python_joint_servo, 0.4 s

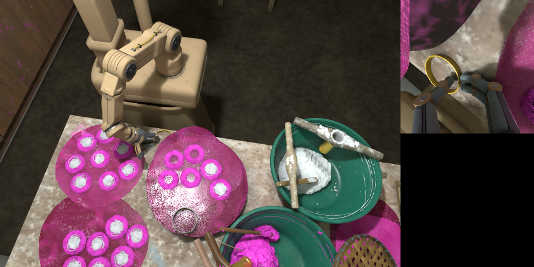R joints 110 61 92 6 57 8, 24 -272 6, 36 21 -91, -79 -46 -41, 11, tips 0 -30 122, 10 -4 114, -10 -5 114. Torso joints 422. Camera 287 -640 976, -7 41 -91, 99 16 0
arm.servo_j([1.917, 1.063, 1.599, 0.097, 0.986, 0.147])
arm.gripper.move(0.011)
arm.move_thumb(0.000, -0.030, 0.122)
arm.move_index(0.010, -0.004, 0.114)
arm.move_middle(-0.010, -0.005, 0.114)
torso.move(0.422)

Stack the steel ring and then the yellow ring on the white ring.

arm.servo_j([1.916, 1.063, 1.598, 0.097, 0.984, 0.149])
arm.gripper.move(0.005)
arm.move_thumb(0.000, -0.023, 0.123)
arm.move_middle(-0.010, -0.004, 0.115)
